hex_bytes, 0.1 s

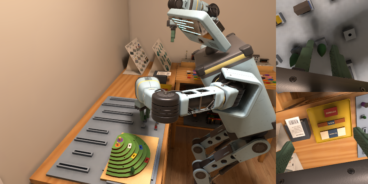R 230 240 1247, 0 100 0, -23 0 -97, 110. L 26 593 843, 0 100 0, -75 0 -66, 31. Base. Camera 635, -1 46 89, 100 2 0

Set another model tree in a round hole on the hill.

800800800800800800000805802803800800800E42800800800
